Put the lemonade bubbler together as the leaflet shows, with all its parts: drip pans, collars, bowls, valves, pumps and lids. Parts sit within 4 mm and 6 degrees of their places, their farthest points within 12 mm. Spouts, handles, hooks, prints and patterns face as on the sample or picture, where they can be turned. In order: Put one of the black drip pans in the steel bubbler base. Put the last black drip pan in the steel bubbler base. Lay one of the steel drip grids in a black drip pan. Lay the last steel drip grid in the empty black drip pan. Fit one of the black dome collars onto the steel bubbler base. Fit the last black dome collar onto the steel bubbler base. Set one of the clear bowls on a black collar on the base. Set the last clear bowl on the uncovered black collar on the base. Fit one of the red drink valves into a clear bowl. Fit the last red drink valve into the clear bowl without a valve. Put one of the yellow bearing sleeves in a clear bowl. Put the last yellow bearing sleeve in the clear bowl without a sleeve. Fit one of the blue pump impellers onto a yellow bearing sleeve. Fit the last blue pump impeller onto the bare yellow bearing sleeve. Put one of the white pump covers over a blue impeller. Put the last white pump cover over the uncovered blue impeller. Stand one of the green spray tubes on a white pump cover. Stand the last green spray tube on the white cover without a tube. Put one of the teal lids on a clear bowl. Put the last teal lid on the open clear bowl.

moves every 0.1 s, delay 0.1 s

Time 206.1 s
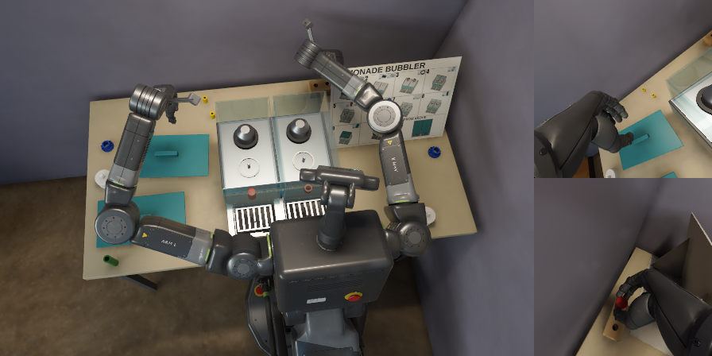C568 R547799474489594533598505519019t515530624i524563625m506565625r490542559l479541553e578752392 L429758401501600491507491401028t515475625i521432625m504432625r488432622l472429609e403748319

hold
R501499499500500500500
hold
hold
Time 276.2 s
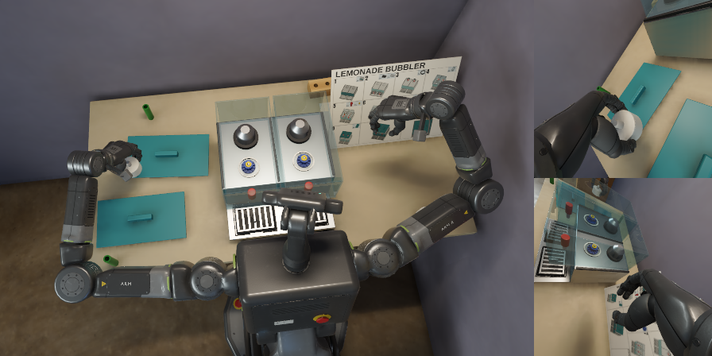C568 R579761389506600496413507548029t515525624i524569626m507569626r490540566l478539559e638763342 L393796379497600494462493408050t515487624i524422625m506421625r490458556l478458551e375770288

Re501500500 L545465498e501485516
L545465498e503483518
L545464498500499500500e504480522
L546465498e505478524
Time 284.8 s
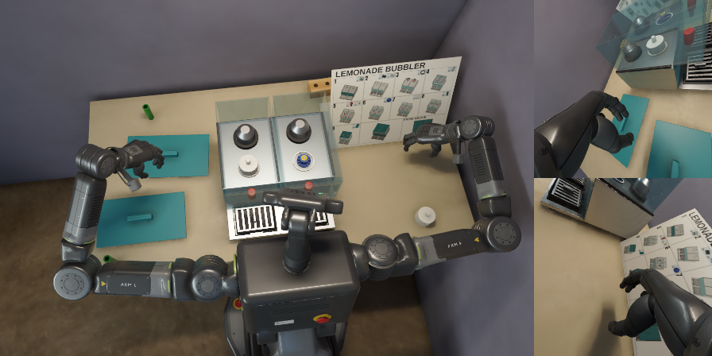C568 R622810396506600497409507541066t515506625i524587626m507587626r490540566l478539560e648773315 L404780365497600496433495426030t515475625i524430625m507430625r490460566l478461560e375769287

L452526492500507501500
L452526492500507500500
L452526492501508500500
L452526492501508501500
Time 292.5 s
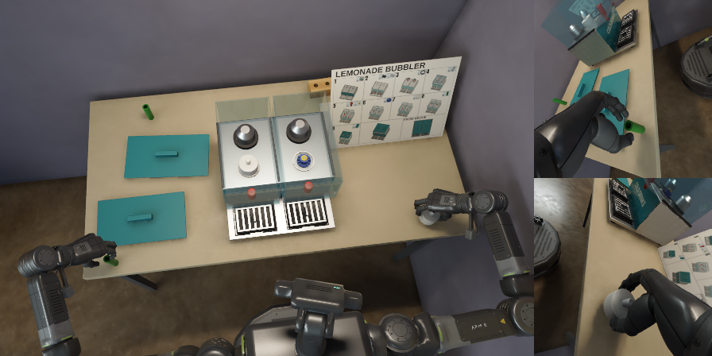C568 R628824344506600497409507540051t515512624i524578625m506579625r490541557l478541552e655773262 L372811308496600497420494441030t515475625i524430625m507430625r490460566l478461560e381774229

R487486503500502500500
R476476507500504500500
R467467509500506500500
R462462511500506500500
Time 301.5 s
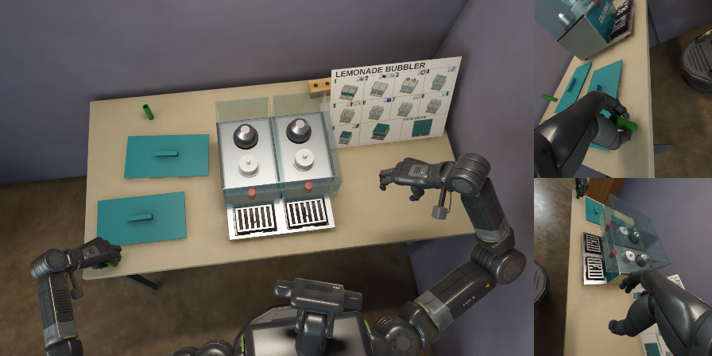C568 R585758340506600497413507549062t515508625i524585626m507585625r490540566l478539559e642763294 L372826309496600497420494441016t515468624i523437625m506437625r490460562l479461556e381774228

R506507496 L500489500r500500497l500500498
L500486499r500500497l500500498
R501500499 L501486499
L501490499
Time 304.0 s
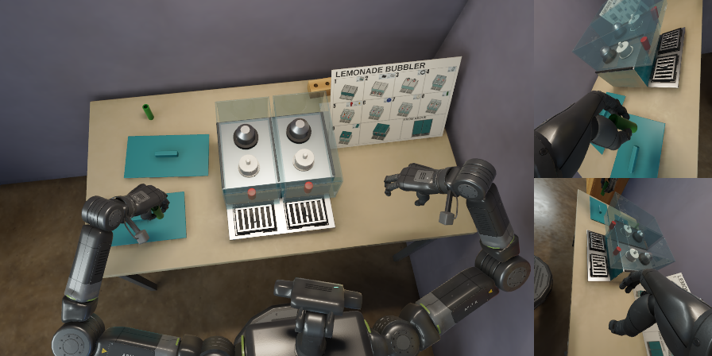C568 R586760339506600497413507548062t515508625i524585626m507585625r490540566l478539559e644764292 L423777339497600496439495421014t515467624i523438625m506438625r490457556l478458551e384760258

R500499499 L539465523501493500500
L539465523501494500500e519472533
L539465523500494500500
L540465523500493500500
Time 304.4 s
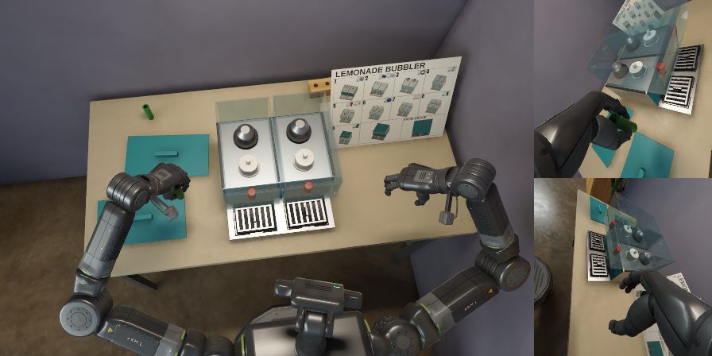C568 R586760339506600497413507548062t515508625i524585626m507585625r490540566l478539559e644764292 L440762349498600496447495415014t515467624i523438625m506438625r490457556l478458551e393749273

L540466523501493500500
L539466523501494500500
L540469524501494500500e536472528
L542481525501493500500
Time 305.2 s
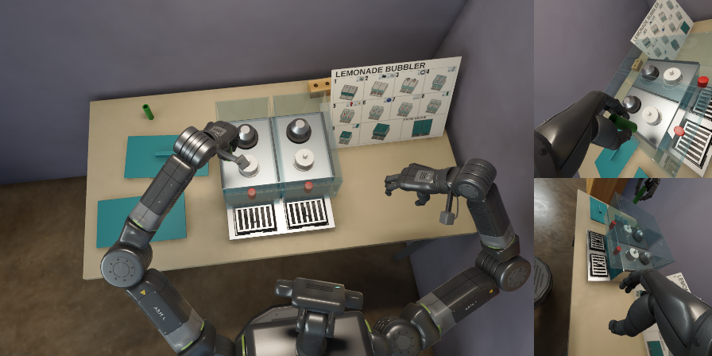C568 R587761339506600497413507548062t515508625i524585626m507585625r490540566l478539559e644764292 L475754370498600496464495407014t515467624i523438625m506438625r490457556l478458551e418736295

L523530513501496499500
L514520507
L506513503
L501506500
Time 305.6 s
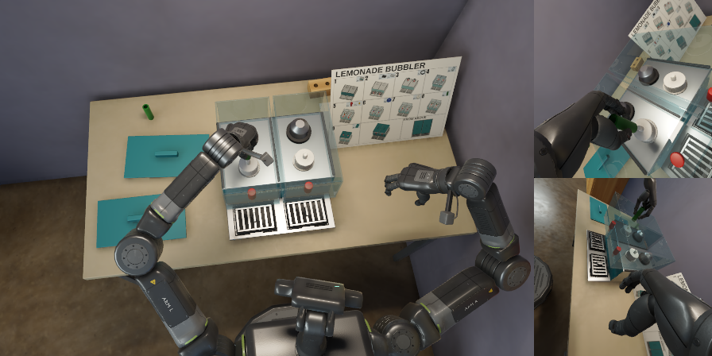C568 R586760339506600497413507548062t515508625i524585626m507585625r490540566l478539559e644764292 L482764374499600496468496406014t515467624i523438625m506438625r490457556l478458551e421738299

L499501499t501480493i499511497r500499499
hold
hold
hold
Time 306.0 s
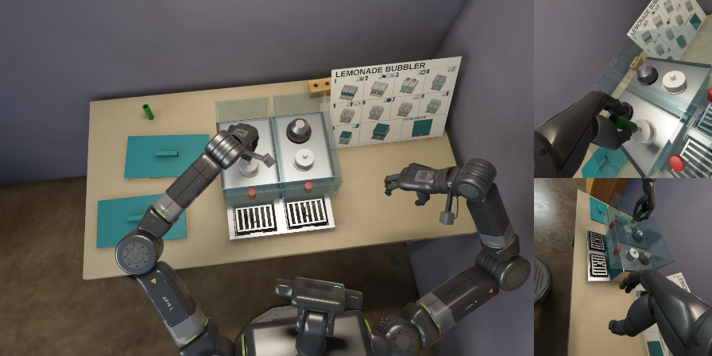C568 R586760339506600497413507548062t515508625i524585626m507585625r490540566l478539559e644764292 L482765374499600496467496406013t515466624i524438625m506438625r490457556l478458551e421738299

hold
hold
L498499499
L497499499
hold
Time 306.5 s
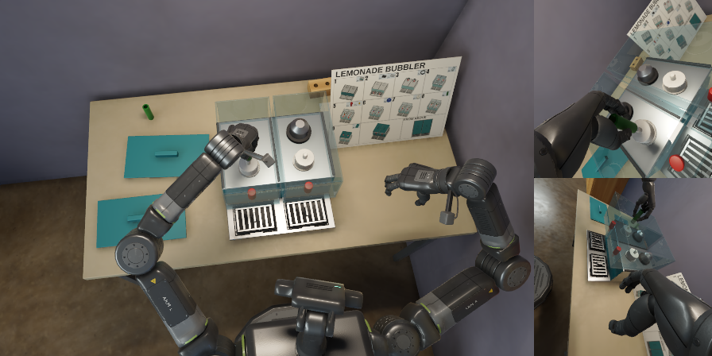C568 R586760339506600497413507548062t515508625i524585626m507585625r490540566l478539559e644764292 L482765374499600496467496406013t515466624i524438625m506438625r490457556l478458551e421738299

hold
hold
L499505498501499499500t501479492i497511496m500511495
L498512498503500499500
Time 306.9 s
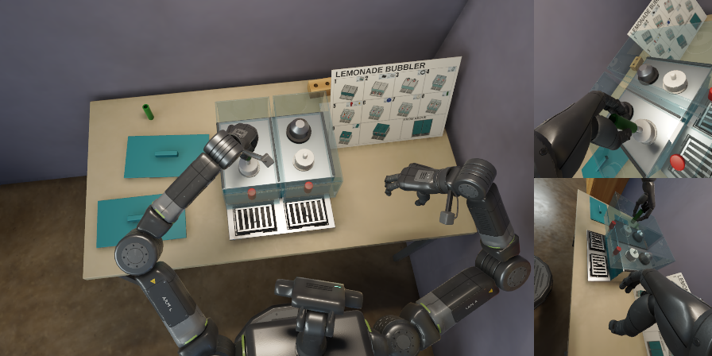C568 R586760339506600497413507548062t515508625i524585626m507585625r490540566l478539559e644764292 L482767374500600498468498405013t515466624i524438625m506438625r490457556l478458551e420739299

L497515498
L498513498501500499500
L499510498
L500507499
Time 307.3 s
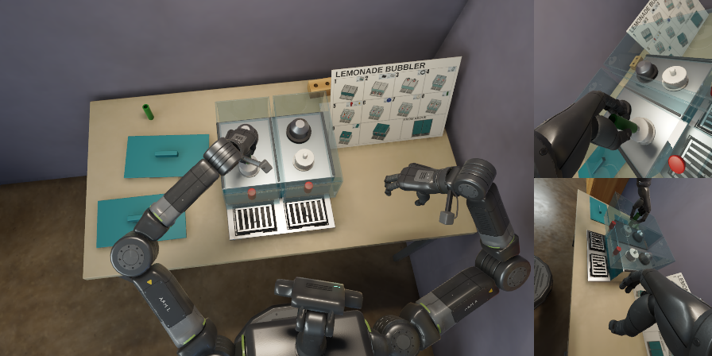C568 R586760339506600497413507548062t515508625i524585626m507585625r490540566l478539559e644764292 L481772374501600499468499405013t514467624i524438625m506438625r490457556l478458551e417742298

L499503499
L499501499
hold
L499501499
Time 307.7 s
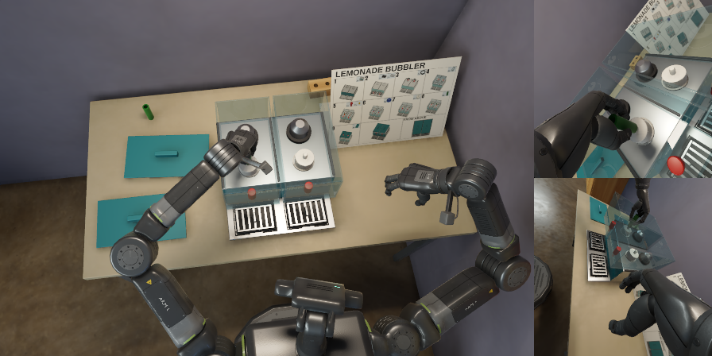C568 R586760339506600497413507548062t515508625i524585626m507585625r490540566l478539559e644764292 L481772374501600499468500405013t514467624i524438625m506438625r490457556l478458551e417742298

hold
L499503499
L499506498
L499510498e500501501
L500514498
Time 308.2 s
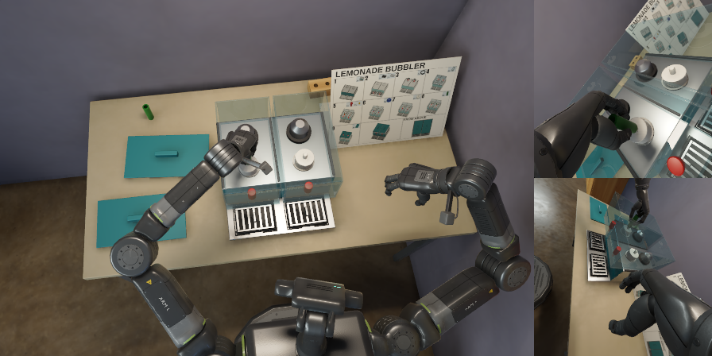C568 R586760339506600497413507548062t515508625i524585626m507585625r490540566l478539559e644764292 L481773374501600500468500405013t514466624i524438625m506438625r490457556l478458551e416743298

L500515498500500500500
L500514499
L500510499t503479492i498512496
hold
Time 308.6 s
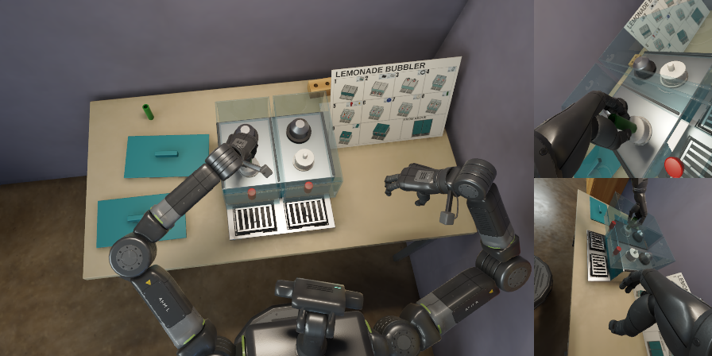C568 R586760339506600497413507548062t515508625i524585626m507585625r490540566l478539559e644764292 L482777374501600501468501405013t514467624i524439625m506438624r490457556l478458551e416744298

L499510499
hold
hold
L499504498t503483494i499507497m500508497
L499500498t501494498i500503499m500503499
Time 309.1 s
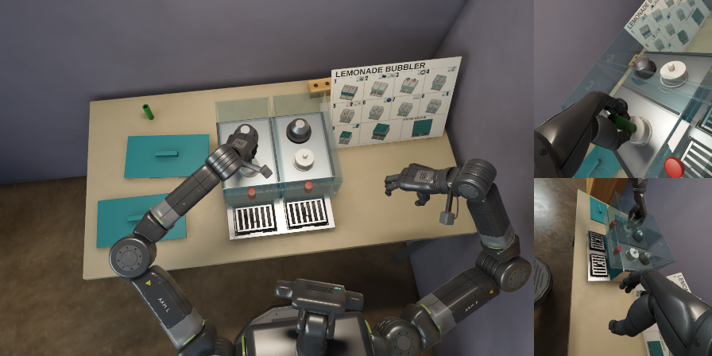C568 R586761339506600497413507548062t515508625i524585626m507585625r490540566l478539559e644764292 L481777374501600500468501405013t514467624i524439625m506438624r490457556l478458551e416744298

L500499499t500501500i500499500m500499500
Lt500501500
Lt500501500i499498500m500498500
Lt500502500i500498500m500497500
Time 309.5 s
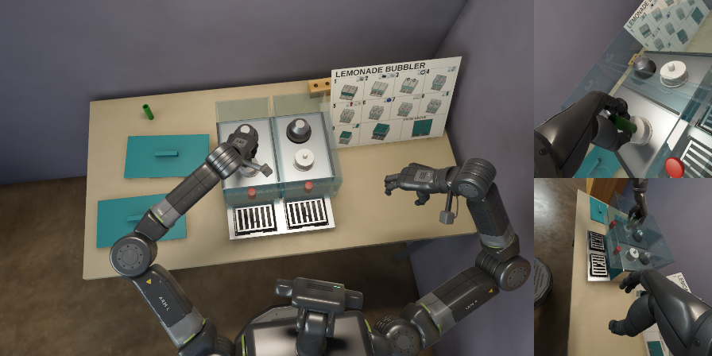C568 R586760339506600497413507548062t515508625i524585626m507585625r490540566l478539559e644764292 L482777374501600499468500405017t514469624i524438625m506436624r490457556l478458551e416744298

Lt500503500i500497500m500497500
L499499498t500502500
Lt500502500i500498500r500502502l500501501
L499494499t501501500r500501504l500501503
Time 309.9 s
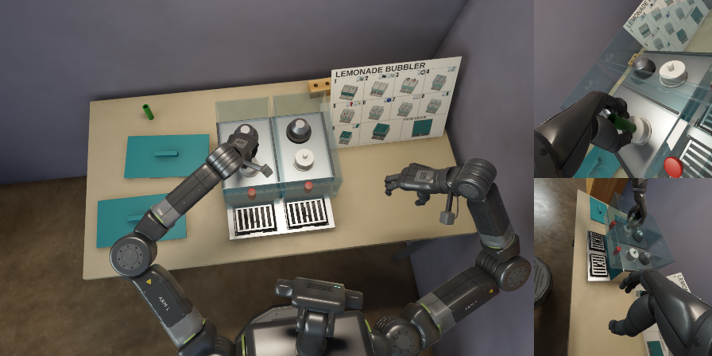C568 R586760339506600497413507548062t515508625i524585626m507585625r490540566l478539559e644764292 L482777374501600499468500405023t514472624i524434625m506433624r490457556l478459551e416744298

L499486499t501502501m500500501r500502507l501503504
L499472499i500499501l501501505
L497457499r500500503e512482500
L486454501500498500500r500500502l500500503e509481496
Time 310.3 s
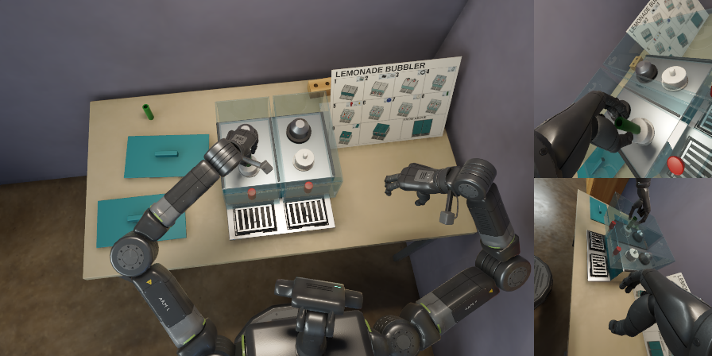C568 R586760339506600497413507548062t515508625i524585626m507585625r490540566l478539559e644764292 L481763374500600499468500405026t515474625i524433626m506433625r490459563l479461557e418739298

L468462504500495500500m500499500r500500502e502488495
L453474507499493500500l500500502e495495493
L445483509499492500500r500501502e492498492
L445496509499492501500
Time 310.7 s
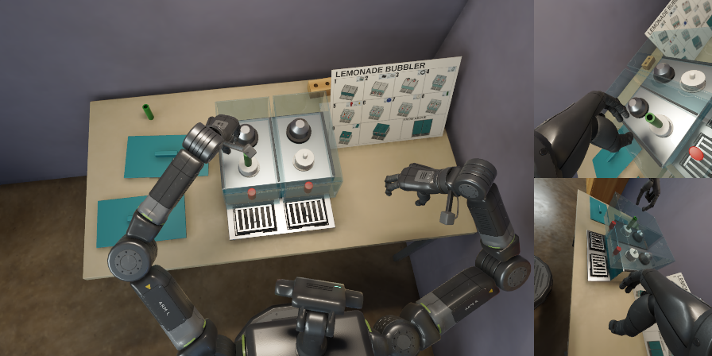C568 R586760339506600497413507548062t515508625i524585626m507585625r490540566l478539559e644764292 L461754378501600498478498402026t515474625i524433626m506432625r490460566l478461559e417736294

L447510508500493501500
L449522508500493501500
L452531507499493500500
L455534507499493500500e484518494
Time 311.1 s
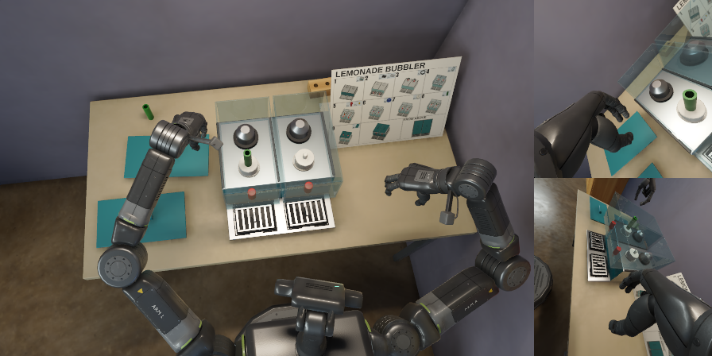C568 R586760339506600497413507548062t515508625i524585626m507585625r490540566l478539559e644764292 L441764382500600497488497401026t515474625i524433626m506432625r490460566l478461559e410742292

L455536507499493500500e485516492
L456535507500494500500
L456534506500494501500
L456535506499494501500
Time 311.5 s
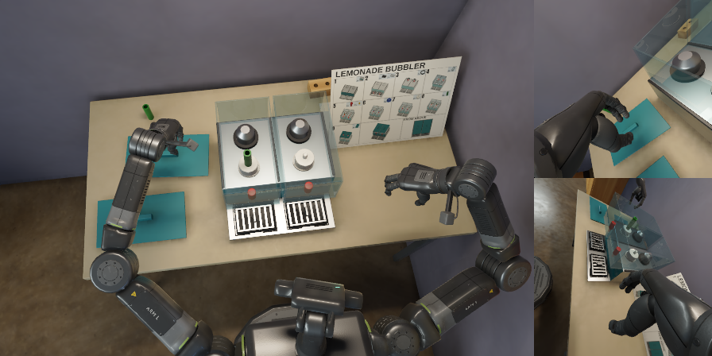C568 R586760339506600497413507548062t515508625i524585626m507585625r490540566l478539559e644764291 L424777385500600496496496400026t515474625i524433626m506432625r490460566l478461559e404749289

L456534507499494500500
L456535507500493500500
L456535507500493500500
L458533506500494501500
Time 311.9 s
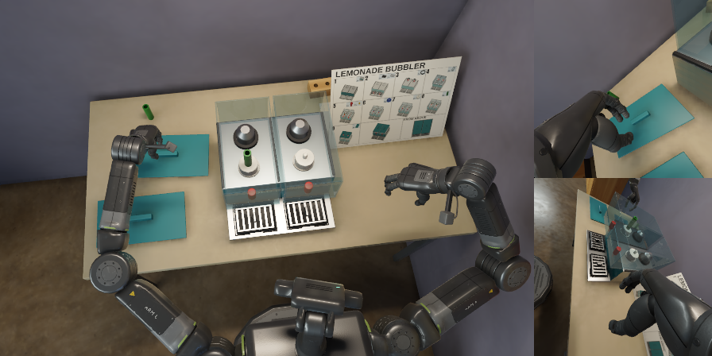C568 R586760339506600497413507548062t515508625i524585626m507585625r490540566l478539559e644764292 L404794389501600495507495400026t515474625i524433626m506432625r490460566l478461559e401757290

L464529505500495501500e502511506
L475523504500496501500
L487515502
L497508500
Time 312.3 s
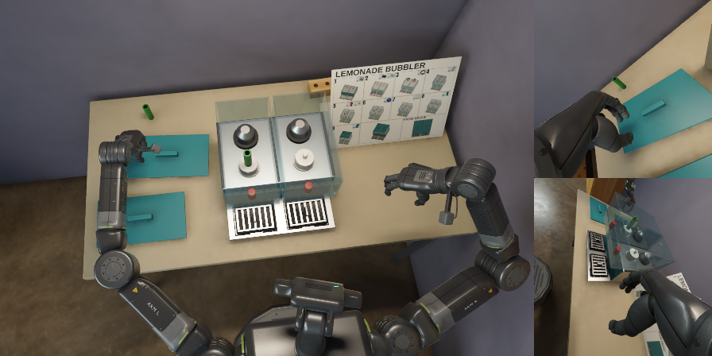C568 R586760339506600497413507548062t515508625i524585626m507585625r490540566l478539559e644764292 L395803391501600494511494401026t515474625i524433626m506432625r490460566l478461559e402761292

hold
hold
L500499499
hold
B501500500
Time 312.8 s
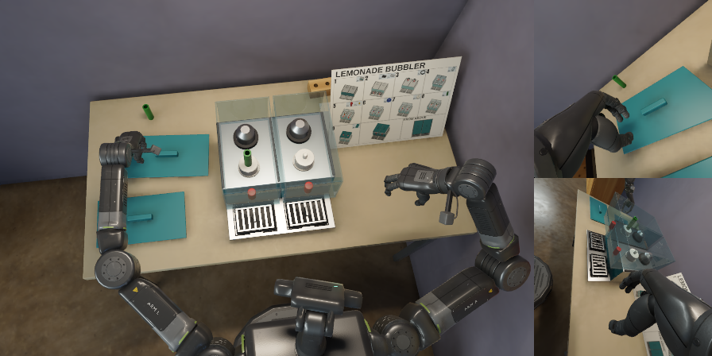C568 R586760339506600497413507548062t515508625i524585626m507585625r490540566l478539559e644764292 L394804391500600495511495401026t515474625i524433626m506432625r490460566l478461559e402762291

B506500500
B516500500
B528500500
B538500499
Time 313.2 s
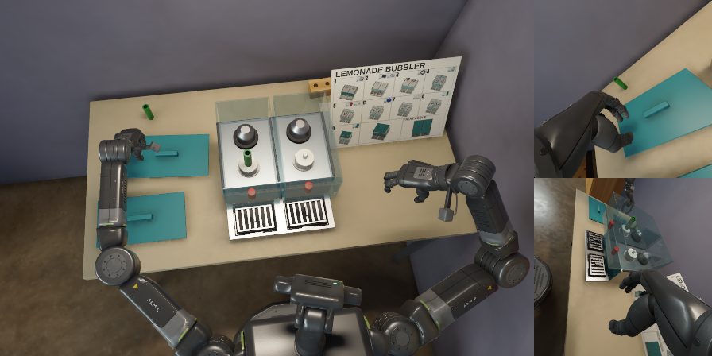C568 R585760347506600497413507548062t515508625i524585626m507585625r490540566l478539559e643764298 L394803399500600495511495401026t515474625i524433626m506432625r490460566l478461559e401762298

B546500499
B551500499
B553500500
B552500500
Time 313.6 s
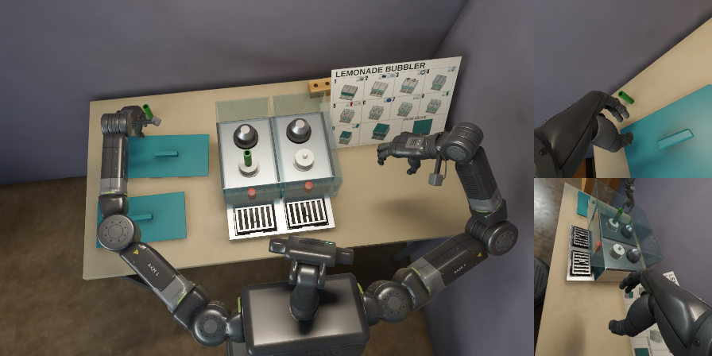C568 R583761370506600496413507548062t515508625i524585626m507585625r490540566l478539559e641764320 L391804422500600494511494401026t515474625i524433626m506432625r490460566l478461559e399762320

B550500500
B544500499
B536500499
B528500500
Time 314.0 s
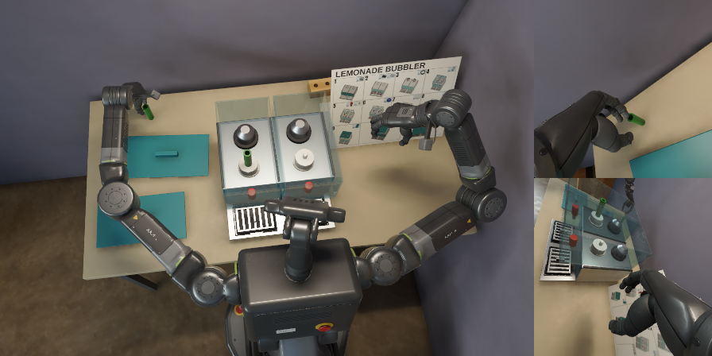C568 R581761387506600496413507549062t515508625i524585626m507585625r490540566l478539559e639764339 L390804439500600494510494401026t515474625i524433626m506432625r490460566l478461559e397762339

B517500500
hold
hold
hold
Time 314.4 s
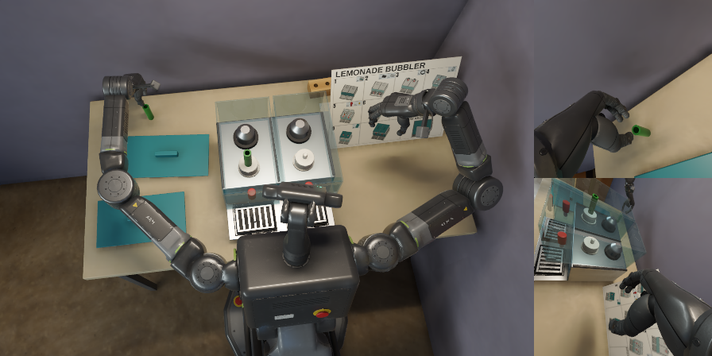C568 R581760390506600497413507549062t515508625i524585626m507585625r490540566l478539559e638764343 L389803443500600495511495401026t515474625i524433626m506432625r490460566l478461559e396761343

hold
hold
hold
hold
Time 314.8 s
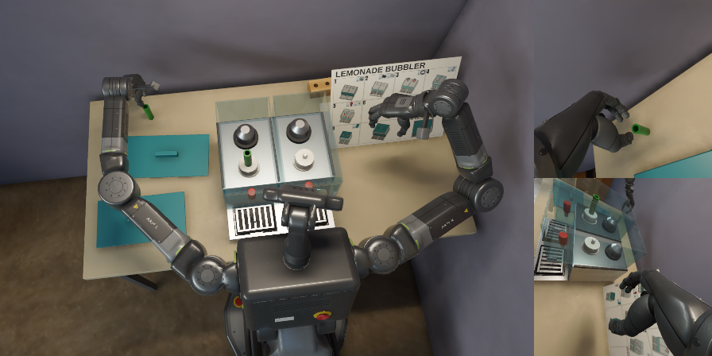C568 R581761391506600496413507549062t515508625i524585626m507585625r490540566l478539559e638764343 L389804443500600495511495401026t515474625i524433626m506432625r490460566l478461559e396762344

hold
hold
hold
L500506498
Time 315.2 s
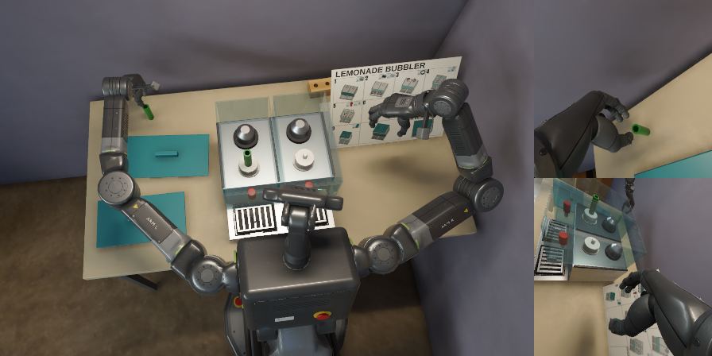C568 R581760390506600497413507549062t515508625i524585626m507585625r490540566l478539559e638764343 L389804443500600495511495401026t515474625i524433626m506432625r490460566l478461559e396762344

L500514497t500502500i500498500m500498500
L499525496
L498533496m500499500
L499536497
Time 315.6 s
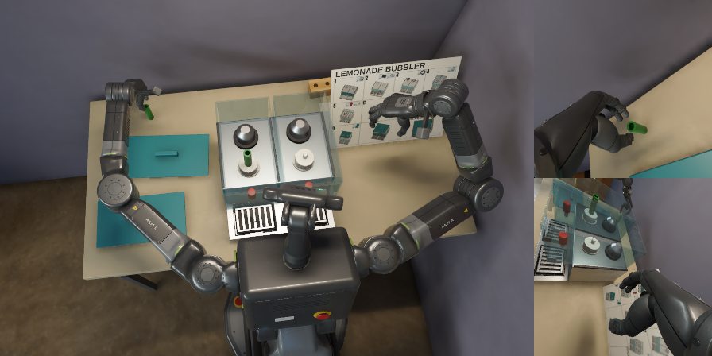C568 R581760391506600497413507549062t515508625i524585626m507585625r490540566l478539559e638764343 L389816442500600494511494401030t515476625i524431626m506431625r490460566l478461559e394766342

L500532498
L501524499
L501515499t500497500i500503500m500503500
L501508499t501494499i499504499m500502499
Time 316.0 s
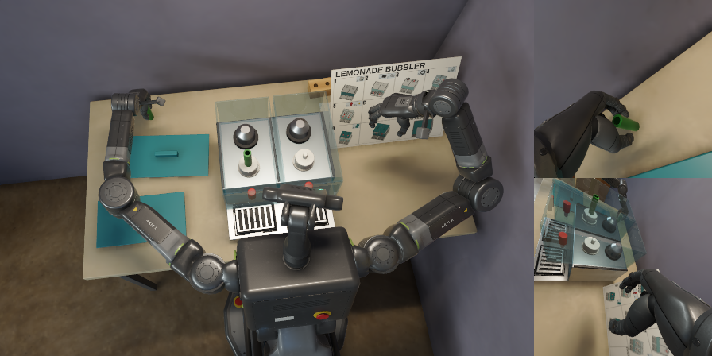C568 R581760391506600497413507549062t515508625i524585626m507585625r490540566l478539559e638764343 L389825442500600495511495401027t515474625i524432626m506432625r490460566l478461559e394771342

Lt500497500i500502500m500502500
L500500499
Lt500498500i500503500m500502500
L500499499t500495500i500507500m500505500
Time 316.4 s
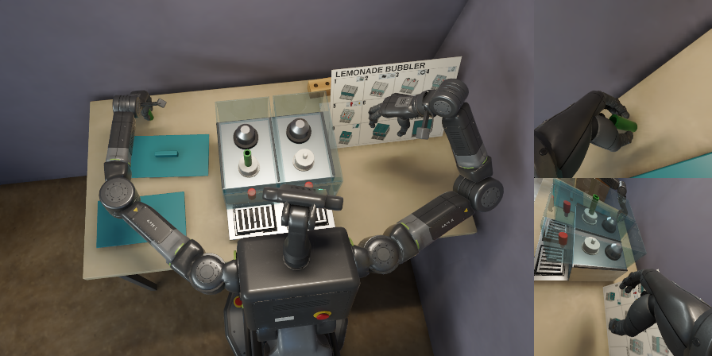C568 R581760390506600497413507549062t515508625i524585626m507585625r490540566l478539559e638764343 L389826442500600495511495401023t515472625i524434626m506434625r490460566l478461559e394772342

Lt500494500m500505500
Lt500497500m500505500
Li499503499m500501500
Lt501493498i499505498m500502499r500500499
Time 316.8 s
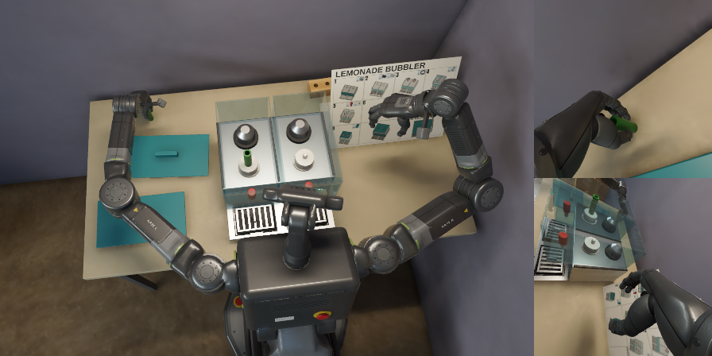C568 R581760391506600497413507549062t515508625i524585626m507585625r490540566l478539559e638764343 L389826442500600495511495401017t515470625i524439626m506438626r490460566l478461559e394772342

Lt501488496i499506498m500503498r500500497l501500497
hold
L500498499t501490497i499506498m500504498r500500497
L500495499i499507498r500500497l500500498
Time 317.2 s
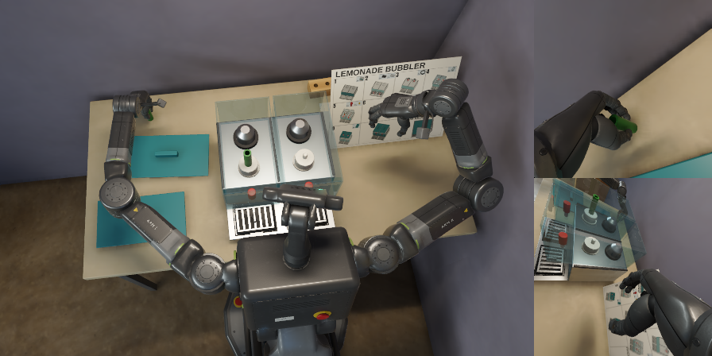C568 R581760391506600497413507549062t515508625i524585626m507585625r490540566l478539559e638764343 L389826442500600495511495401014t515468624i524439626m506437625r490460563l479461556e394772342

L500491499r500500497l500500498e501495501
L500487499e502491501
L500485499r500500497l501499498e502491501
L501487499e502495501
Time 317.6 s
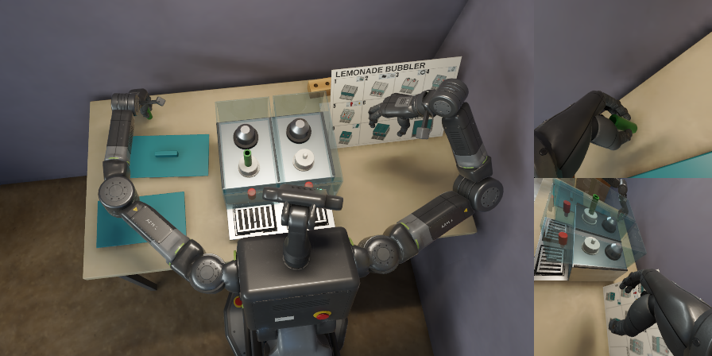C568 R581760391506600497413507549062t515508625i524585626m507585625r490540566l478539559e638764343 L389821442500600495511495401014t515468624i525439626m506437625r491460560l479460554e394769342

L501493498r500499497l500499498e501500502
L500496499
hold
Lr499499499l500499499
